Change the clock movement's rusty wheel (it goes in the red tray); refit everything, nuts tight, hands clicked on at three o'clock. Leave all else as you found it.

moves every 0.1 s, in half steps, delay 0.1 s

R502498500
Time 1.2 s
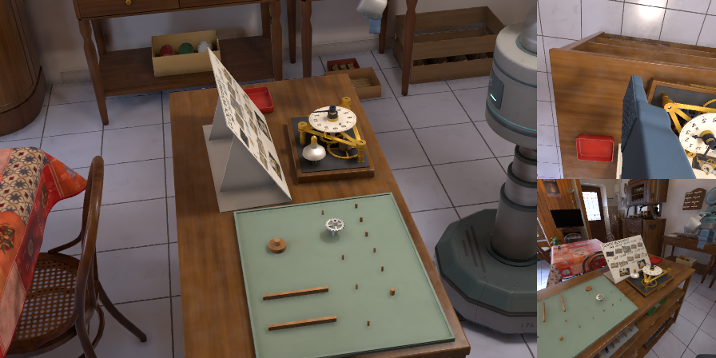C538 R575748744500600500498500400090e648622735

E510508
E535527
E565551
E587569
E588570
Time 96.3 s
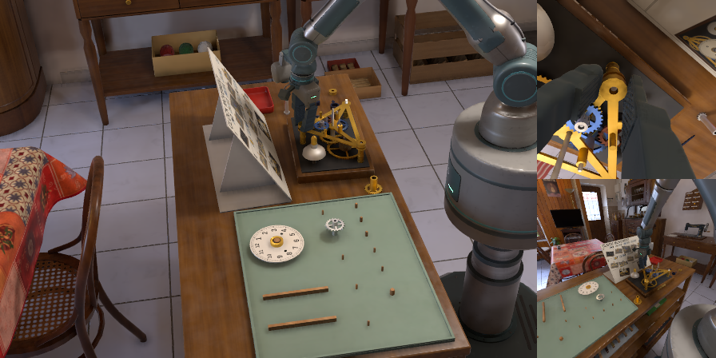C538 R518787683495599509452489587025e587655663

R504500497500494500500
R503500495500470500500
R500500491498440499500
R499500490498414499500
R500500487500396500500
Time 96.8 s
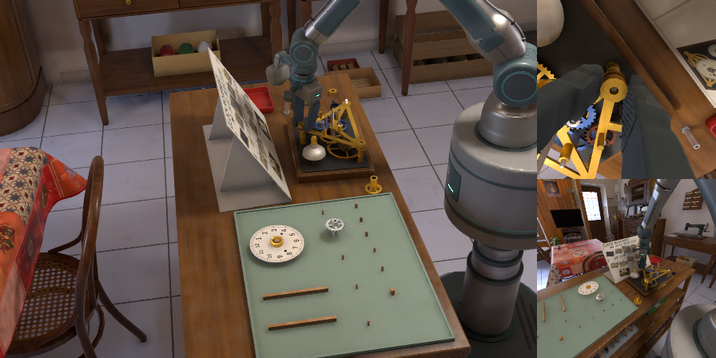C538 R517786683492599507429489570024e588655663

R501500486500388500500
R503500485499386498500
R506500486499386498500
R509500487500386500500
R510500487500388500500
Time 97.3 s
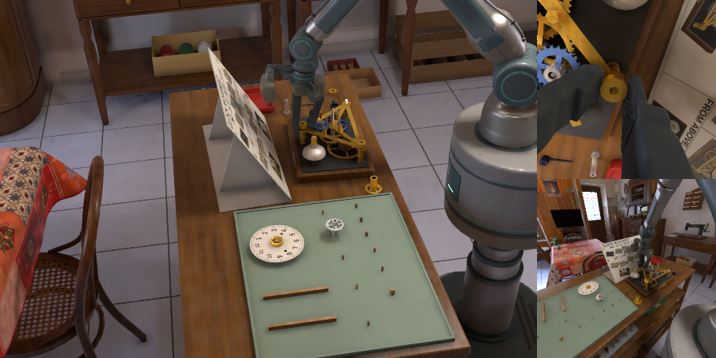C538 R516786679490599496406489467024e588654665

R512500489501388498500
R514500492500386500500
R515500492500386500500
R517500496500386500500
R516500497499386498500
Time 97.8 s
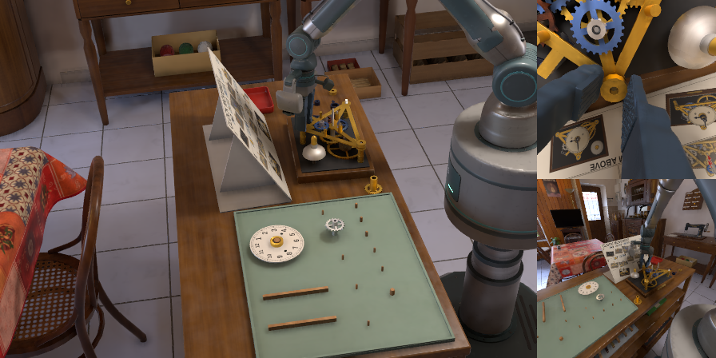C538 R519786677497599490480489403024e587656666

R515500501500388498500
R514500502500388500500
R513500505500386500500
R510500507500386500500
R509500509500386500500
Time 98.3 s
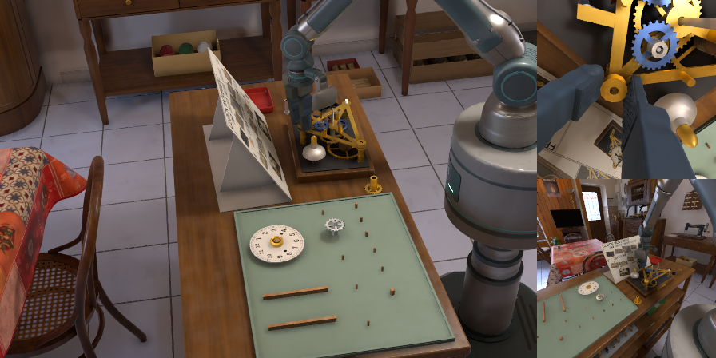C538 R522786678507599493573490432024e585658665

R507500510500386500500
R503500510500386500500
R501500510500386500500
R499500508500386500500
R497500508500390500500
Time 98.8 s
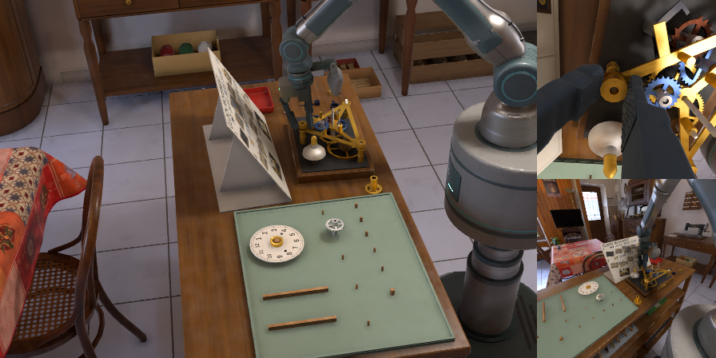C538 R523786682510599503595489528024e584658664

R496500505500404500500
R496500503500422500500
R498500499500452500500
hold
hold
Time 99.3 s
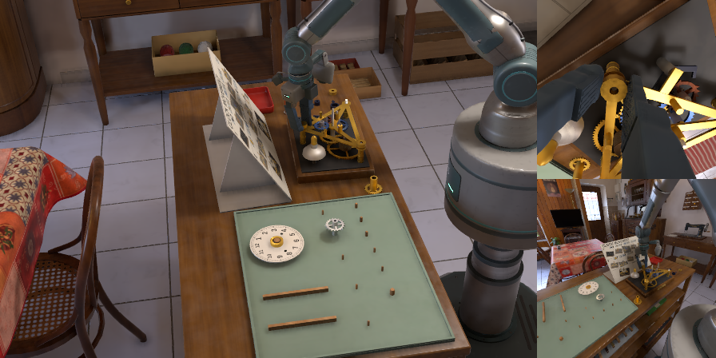C538 R521786683507599508566489574024e585657663

hold
R502500496500498500510
R502500496500498500507
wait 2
R503496495500516500500
R509492495500544500500
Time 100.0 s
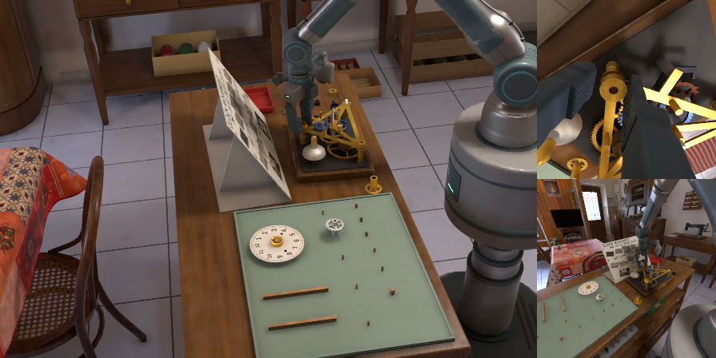C538 R522786683507599508565489575031e585657663

R513492493499574501500
R512494489499596502500
R508496486500608500500
R504496482500610500500
R501498482500612500500
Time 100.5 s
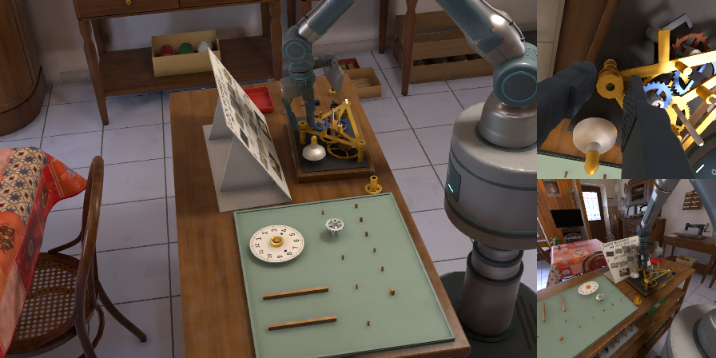C538 R524786681510599501599490505031e586657664

R497498484500612500500
R494498485500612500500
R491496487500610500500
R488496489500610500500
R486498491499612502500
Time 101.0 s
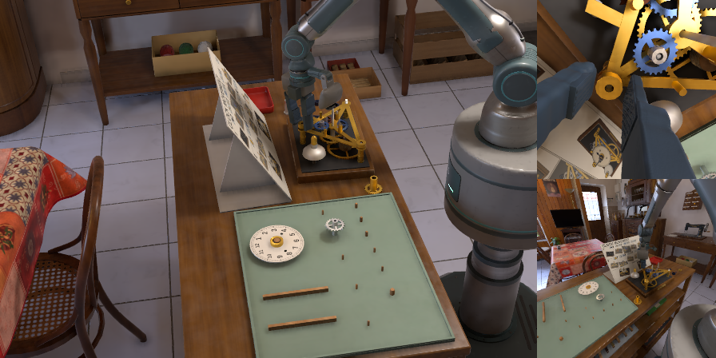C538 R522786677507599493564490424031e586656665

R487498495499612502500
R486498498500610500500
R486498501500610500500
R486498504500612500500
R488496508501612502500
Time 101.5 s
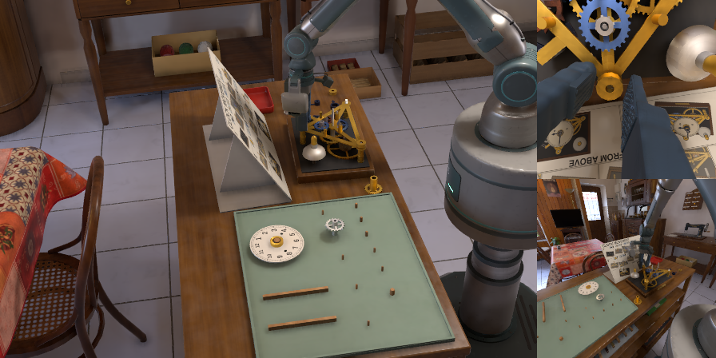C538 R518786676497599490468490406031e587656665

R490498511501612502500
R492498512500612500500
R495496514500610500500
R500496515502610501500
R503496515502612500500
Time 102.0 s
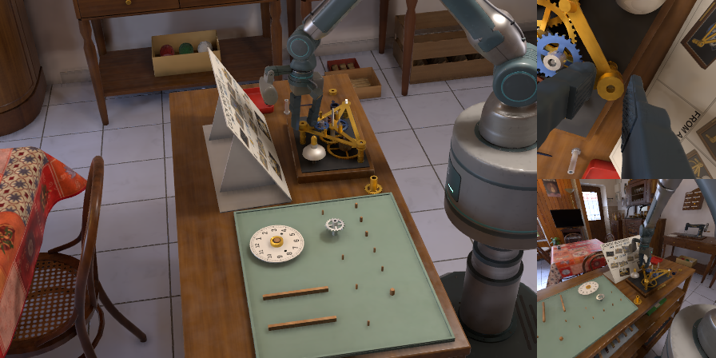C538 R515786680490600498401490489031e588655664

R506498512500612500500
R509498513500612500500
R511500511502604499500
R513502505503588500500
R511504500501560501469
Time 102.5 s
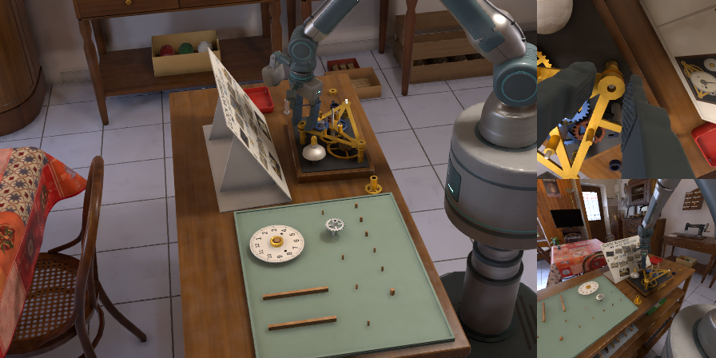C538 R517786684494600507436490576031e587655663

R507502497500528500500
hold
hold
R503498499
hold
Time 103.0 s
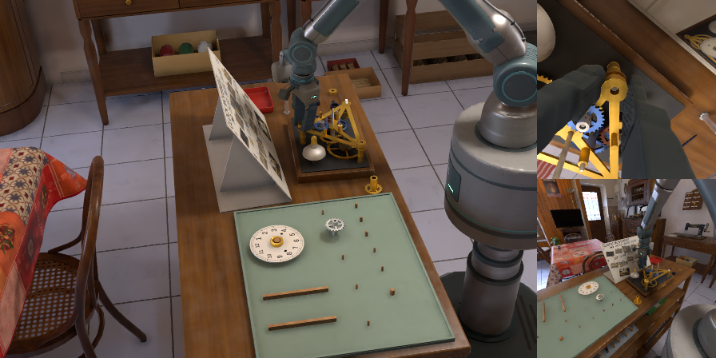C538 R518787683495599509452490587023e587655663

R501498498500484500500
R498498495500456500500
R498498492500426500500
R498498489500404500500
R499498487500392500500
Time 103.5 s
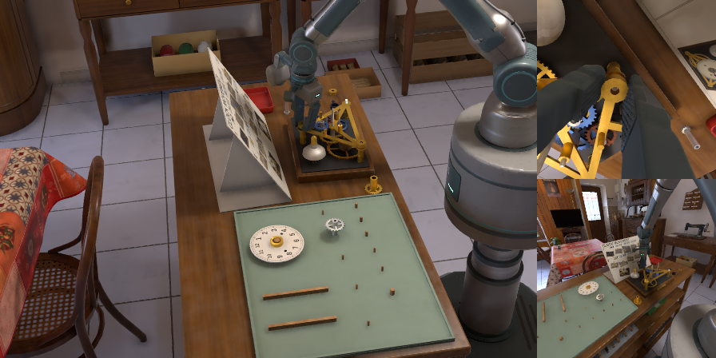C538 R517787683493599507428490569023e588655663

R500498486500388500500
R503498486500388500500
R506498485500388500500
R508498486500388500500
R511498488500388500500
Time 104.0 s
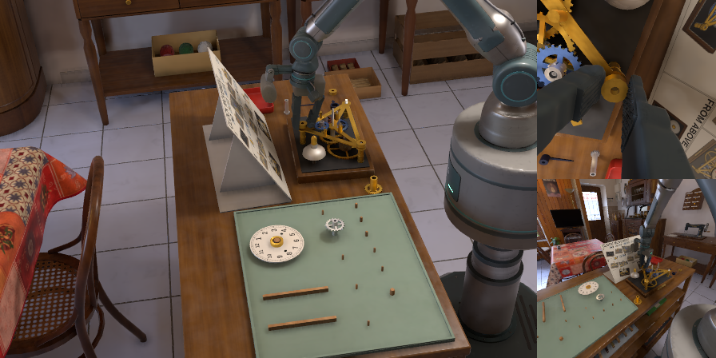C538 R516786680490599497406490466023e588655665

R512498488500388500500
R514498491498388499500
R515498493499388498500
R516498496500388500500
R516498497500388500500
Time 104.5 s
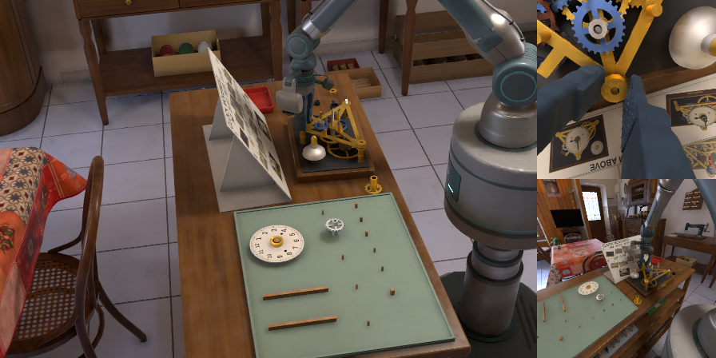C538 R518786678497599490471490405023e587656666

R516498500500388500500
R514498504500388498500
R513498504501390498500
R510498506500390500500
R509498508500388500500
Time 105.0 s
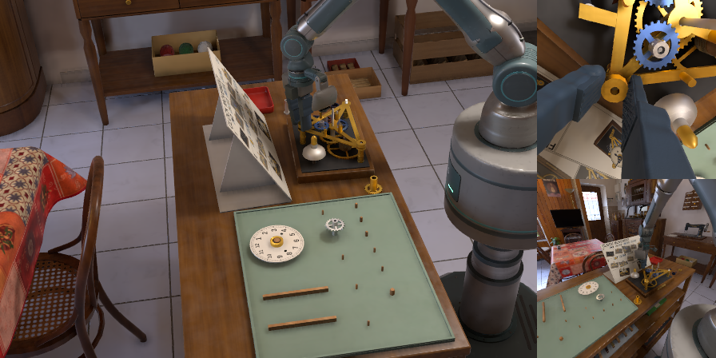C538 R522786678507600493573490433023e585657665

R507498510500388500500
R504498509500388500500
R502498510500388500500
R498498510500388500500
R499498508500398500500
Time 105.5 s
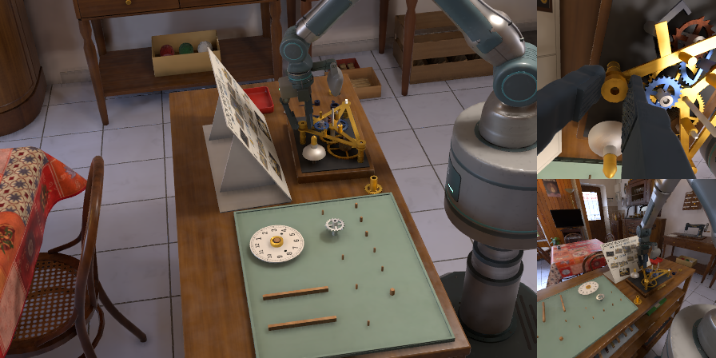C538 R522786681510599503595490529023e585657663

R498498506500414500500
R498496503500440500500
R500492500500472500500
R501490499
R503492497501500502500
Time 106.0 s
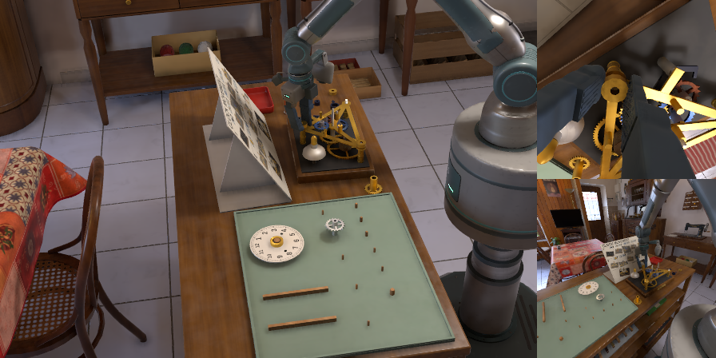C538 R522786683507599507565490575023e585656663

hold
R502496499500500500500
hold
hold
R502476499
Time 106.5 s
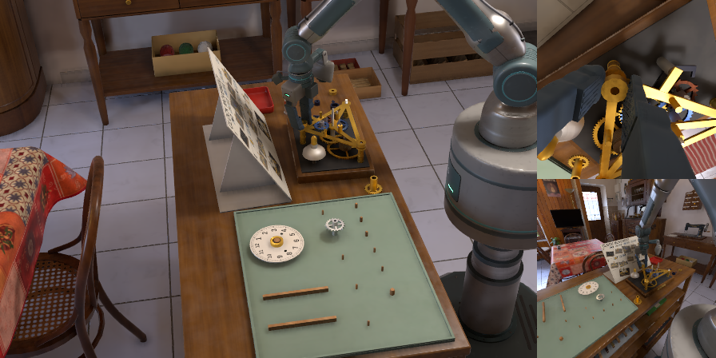C538 R522785683507599508565490575023e586656662

R501456502500504500500
R500452516500524500500
R497466535500550500500
R493488552500570500500
R494504562500580500500
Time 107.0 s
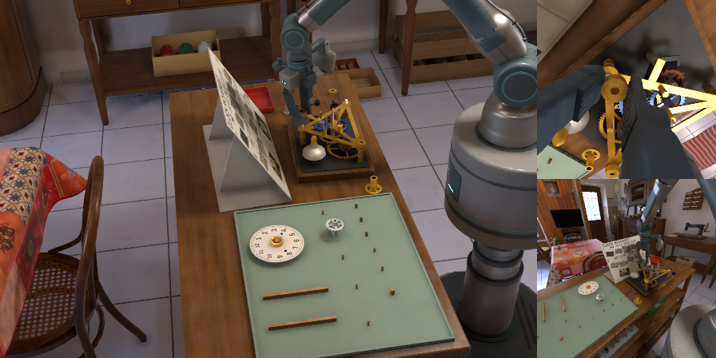C538 R521777688508599506582490556023e588655666

R495510564500584500500
R494512564500586500500
R493512562502586500500
R493512562502586500500
R492510561500586500500
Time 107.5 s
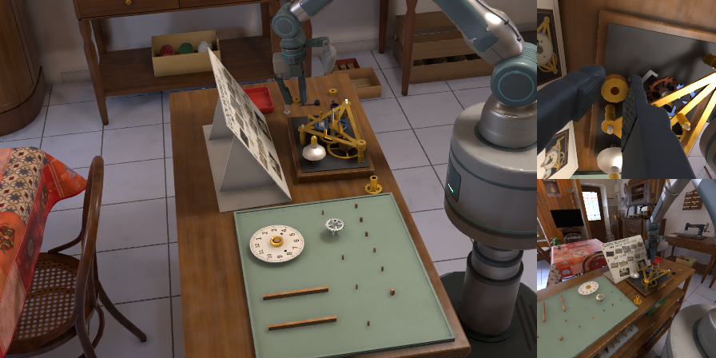C538 R519780703510599499599489490023e585661675

R492510562500586500500
R491512563501584502500
R493512562501584502500
R492510562501586501500
R491510562502586501500
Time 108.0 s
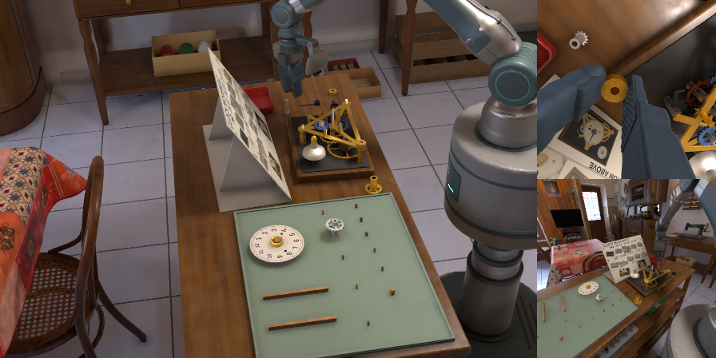C538 R516784722506599491556489418023e583670689

R492512564500586500500
R491510565500586500500
R490510563502586500500
R492512562502586500500
R492514564502586502500
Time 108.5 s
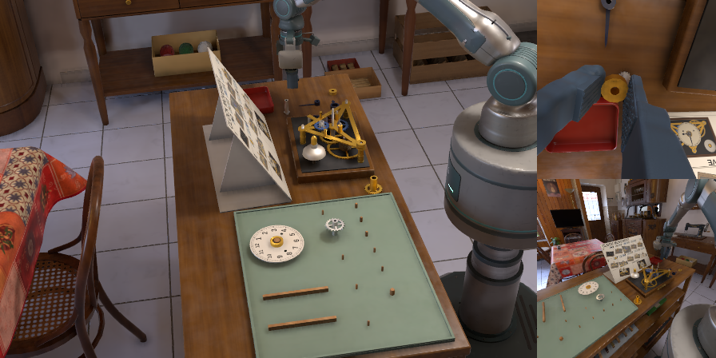C538 R513788740498599489479489403023e583679699

R492520563501582502500
R493544546501560502500
R498570526503536501500
R500570510503518500500
R501552501
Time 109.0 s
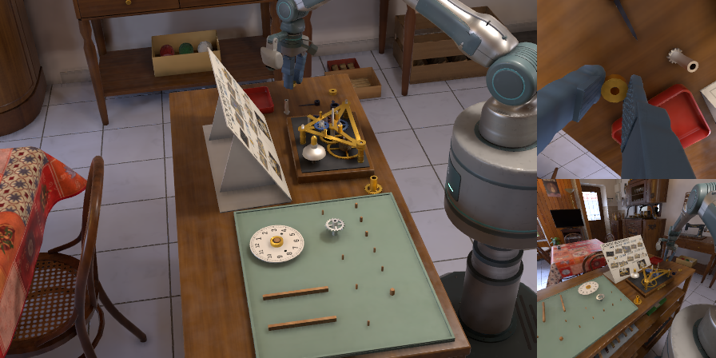C538 R511798752493599492433489427023e581688705

R503536497
R503528497
R503516497
hold
hold
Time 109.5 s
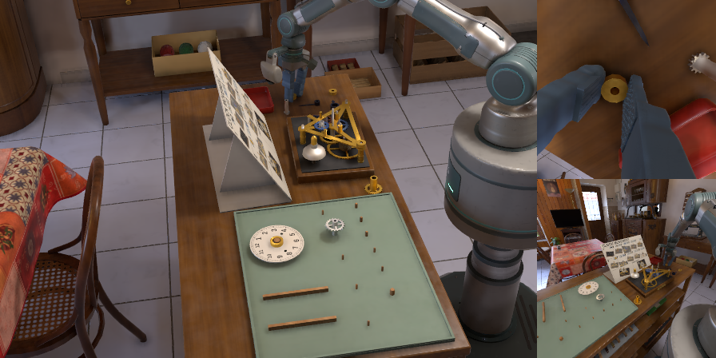C538 R511808752492599493431490429023e579693706

R503498497
R503498497499500499510
R503498497499500499508
R501496499500500500500
R501496499
R501492499
